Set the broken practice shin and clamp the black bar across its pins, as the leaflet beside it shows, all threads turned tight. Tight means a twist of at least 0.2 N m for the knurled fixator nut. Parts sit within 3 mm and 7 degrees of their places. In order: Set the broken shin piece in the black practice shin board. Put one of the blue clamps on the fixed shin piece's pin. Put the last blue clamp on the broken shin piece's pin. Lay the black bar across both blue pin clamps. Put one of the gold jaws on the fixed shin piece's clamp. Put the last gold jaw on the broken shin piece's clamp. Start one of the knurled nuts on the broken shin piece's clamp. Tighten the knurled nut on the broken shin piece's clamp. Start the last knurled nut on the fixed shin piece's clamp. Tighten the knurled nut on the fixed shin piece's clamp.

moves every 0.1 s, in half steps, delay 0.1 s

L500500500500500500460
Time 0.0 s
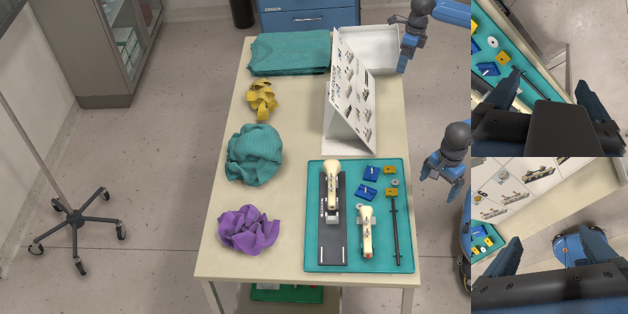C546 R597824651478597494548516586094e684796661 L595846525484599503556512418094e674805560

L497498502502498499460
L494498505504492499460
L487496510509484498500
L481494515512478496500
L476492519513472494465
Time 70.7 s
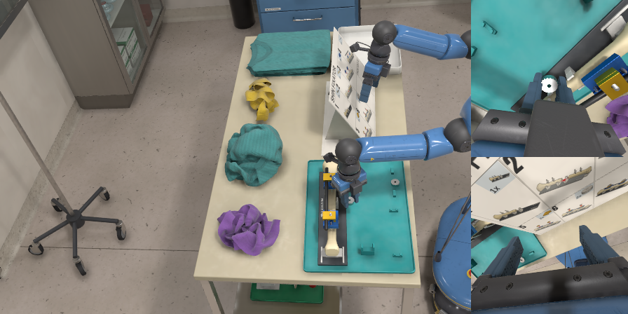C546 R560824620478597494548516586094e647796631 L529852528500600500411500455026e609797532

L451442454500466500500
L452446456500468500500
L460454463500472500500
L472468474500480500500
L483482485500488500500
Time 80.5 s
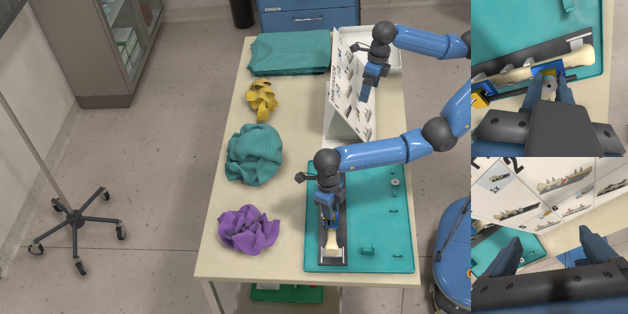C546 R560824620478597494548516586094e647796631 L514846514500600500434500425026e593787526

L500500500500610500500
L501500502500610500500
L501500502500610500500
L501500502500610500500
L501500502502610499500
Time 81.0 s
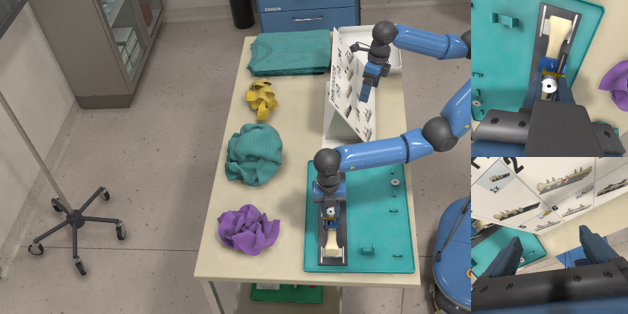C546 R560824620478597494548516586094e647796631 L513846514500600500402500519026e593787526

L501500502502610499500
L501498502500610500500
L501498502500610500500
L501500502500610500500
L501500502500610500500
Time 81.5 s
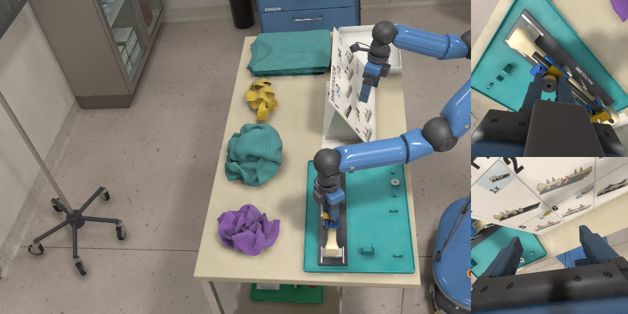C546 R560824620478597494548516586094e647796631 L513846514500600500467500594026e593787526

L503498500500610500500
L503500500500608500500
L500500500500610497500
L500500500500610497500
L503500500500610500500
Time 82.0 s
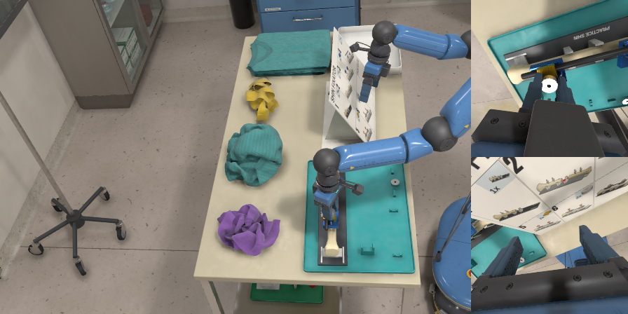C546 R561824620478597494548516586094e647796631 L513846514500600500565500576026e592787526

L503498500500610500500
L502498499500610500500
L500500500500610500500
L500498500500610500500
L500498500500610500500
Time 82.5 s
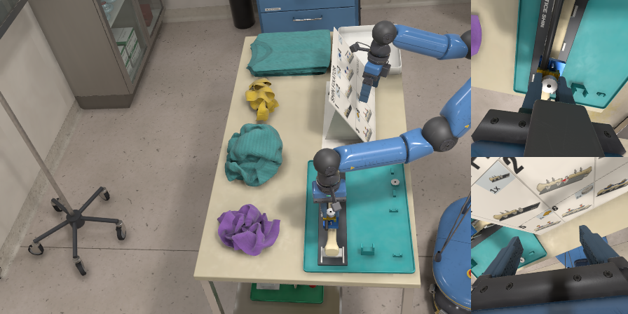C546 R560824620478597494548516586094e647796631 L514846514500600500598500482026e593787526

L500500500500610500500
L500498500500610500500
L500498500500602500500
L500498500500564500500
hold
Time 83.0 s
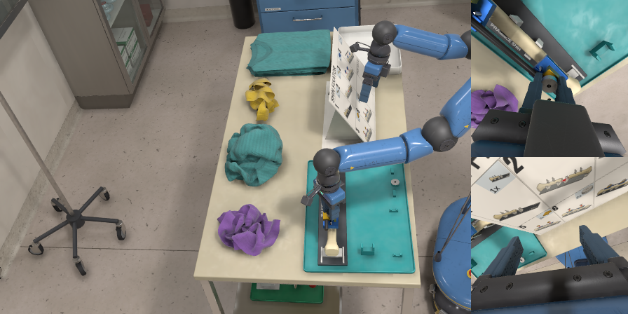C546 R560824620478597494548516586094e647796631 L514846514500600500541500409026e593787526

hold
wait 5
L500496500500500500510
hold
L500498500
hold
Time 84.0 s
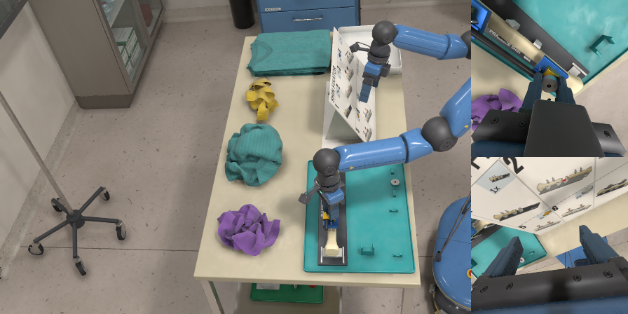C546 R560824620478597494548516586094e647796631 L513846514500600500537500407033e592787526

L502500499500476500500
L502500499500432500500
L500500500500400500500
L500500500500392500500
L500498500500390500500
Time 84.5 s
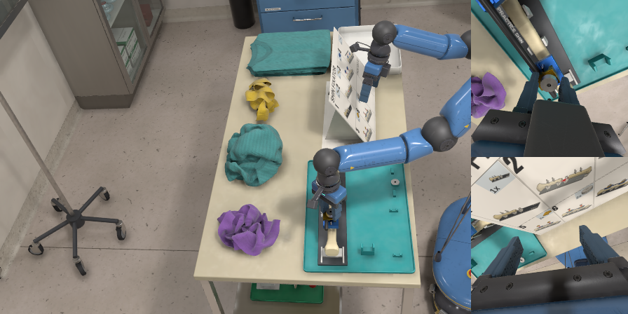C546 R560824620478597494548516586094e647796631 L514846514500600500574500432036e592787526

L501498502500390500500
L501500502498390501500
L500500500500390500500
L500500500500392500500
L502500499500390500500
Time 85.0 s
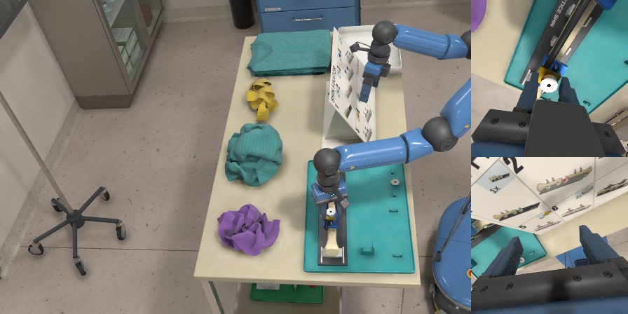C546 R561824620478597494548516586094e647796631 L513846514500600500595500530036e593787526

L500500500500390500500
L500498500500392500500
L501498502500390500500
L503500500500390500500
L500500500500390500500
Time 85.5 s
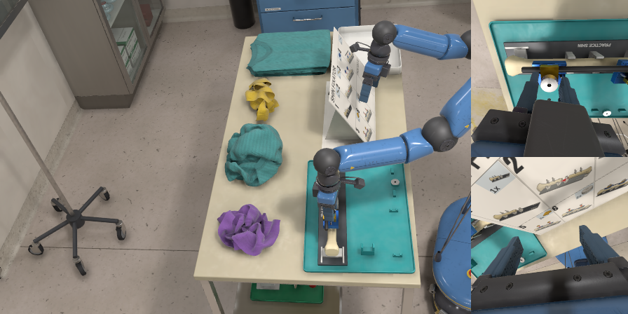C546 R560824620478597494548516586094e647796631 L513846514500600500523500597036e593787526

L500498500500390500500
L500498500500390500500
L500500500500392500500
L500500500500392500500
L500498500500390500500
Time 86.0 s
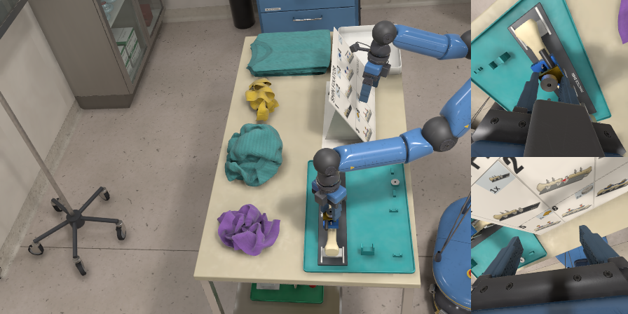C546 R560824620478597494548516586094e647796631 L513846514500600500427500569036e593787526

L502498499500390500500
L502500499500390500500
L500500500500390500500
L500498500498390501500
L500498500498390501500
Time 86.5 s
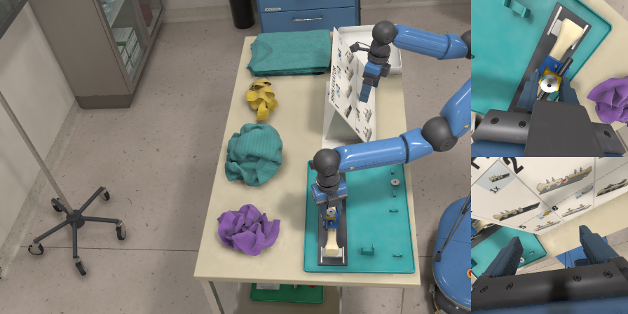C546 R560824620478597494548516586094e647796631 L514846514500600500404500472036e592787526

L501500502500392500500
L501500502500390500500
L500500500500390500500
L500500500500416500500
L500498500500460500500
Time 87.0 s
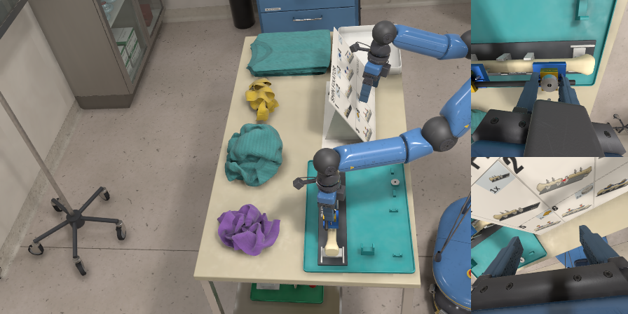C546 R560824620478597494548516586094e647796631 L514846514500600500476500403036e592787526

hold
hold
hold
L500500500498500501464
hold
hold
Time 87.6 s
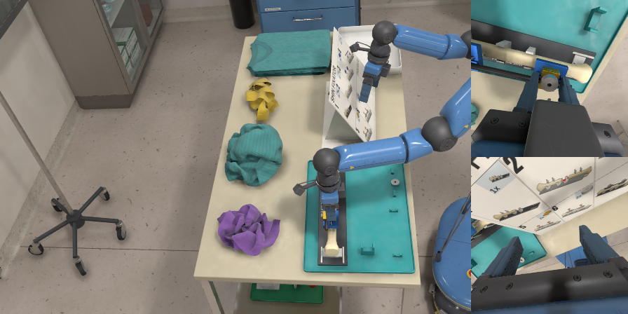C546 R560824620478597494548516586094e647796631 L513846514500600500494500400036e592787526

hold
hold
hold
L502500499500526500500
L502500499502570499500
L502500499502598499500
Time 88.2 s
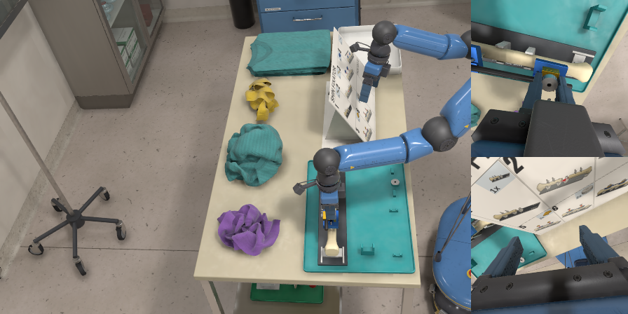C546 R560824620478597494548516586094e647796631 L513846514500600499486499401025e593787526

L501500502500606500500
L501500502500610500500
L500500500500610500500
L502500499500610500500
L502500499500610500500
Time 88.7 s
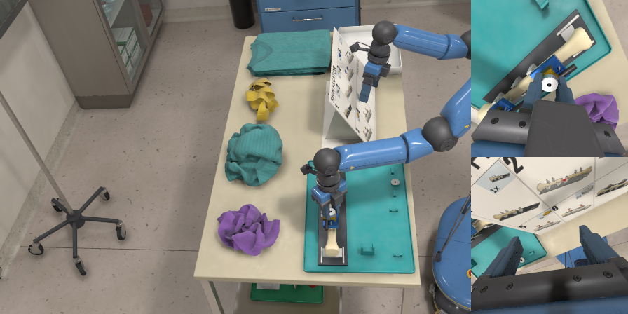C546 R561824620478597494548516586094e647796631 L513846514500600500409500458025e593787526

L500500500500610500500
L500500500499610498500
L500500500500610500500
L500500500500610500500
L500500500500610500500
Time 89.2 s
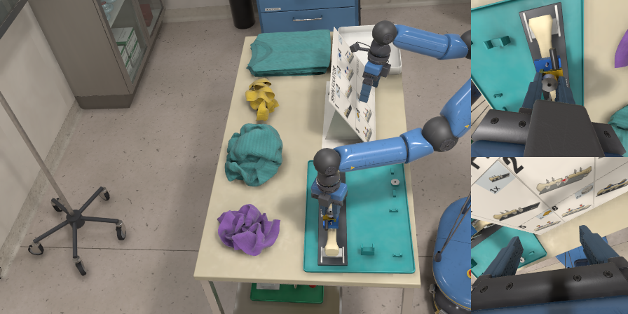C546 R561824620478597494548516586094e647796631 L514846514500600500418500557025e593787526

L500500500500610500500
L500500500500610500500
L500500500500610500500
L500500500500610500500
L500500500500610500500
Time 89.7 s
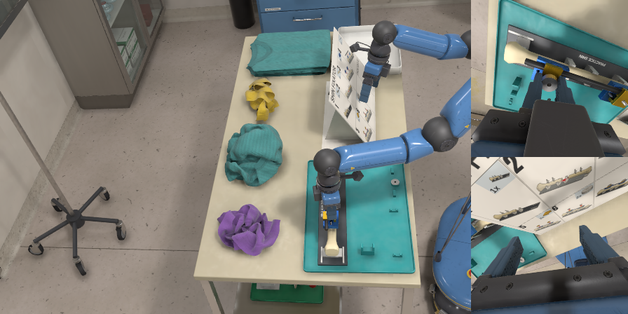C546 R561824620478597494548516586094e647796631 L514846514500600500508499600025e593787526

L500500500500610500500
L500500500500608500500
L500500500500610500500
L501500502500610500500
L501500502500610500500
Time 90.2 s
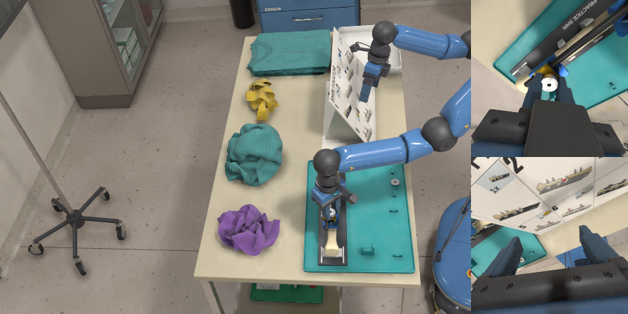C546 R561824620478597494548516586094e647796631 L514846514501600500590499544025e592787526

L500500500500610500500
L500500500500610500500
L501500502501610502500
L501500502501610502500
L500500500500610500500
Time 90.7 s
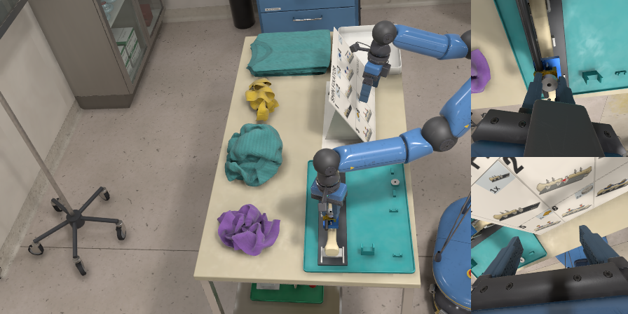C546 R560824620478597494548516586094e647796631 L514846514500600500583500444025e593787526

L500500500500584500500
L501500502500540500500
hold
hold
L500500500500500500510
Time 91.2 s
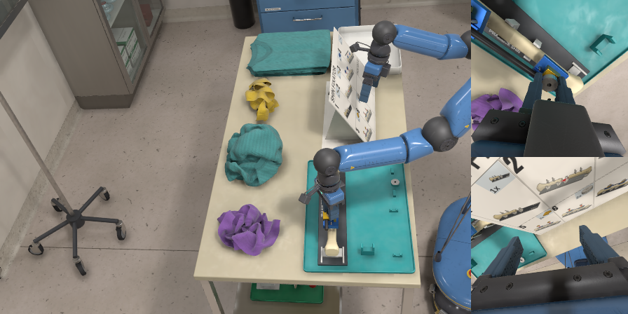C546 R560824620478597494548516586094e647796631 L513846514500600500537500407025e593787526

hold
hold
hold
hold
hold
L502498499500492500500
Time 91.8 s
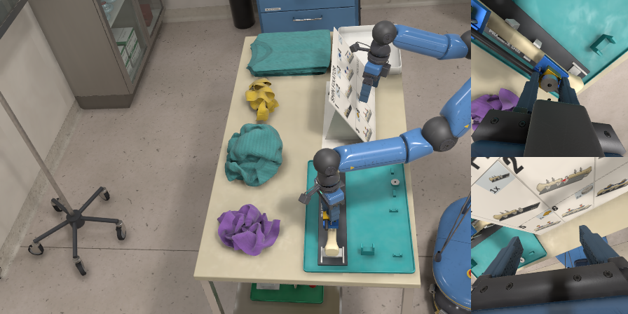C546 R560824620478597494548516586094e647796631 L513846514500600500537500407035e593787526

L503498500500456500500
L501498502500416500500
L500500500500396500500
L500500500500394500500
L500500500500394500500
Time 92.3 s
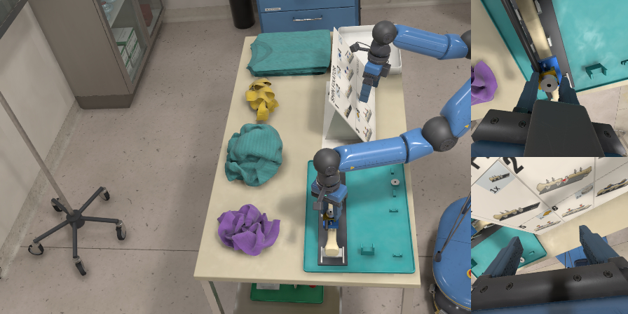C546 R561824620478597494548516586094e647796631 L514846514500600500585500447035e593787526

L500498500500394500500
L500498500500394500500
L500498500500394500500
L500500500500394500500
L502500499500394500500
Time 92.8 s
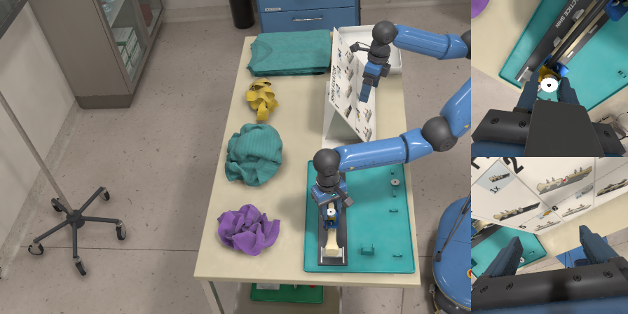C546 R560824620478597494548516586094e647796631 L514846514500600500590500544035e592787526

L502500499500394500500
L501498502500394500500
L501498502500394500500
L500500500500394500500
L500500500500394500500
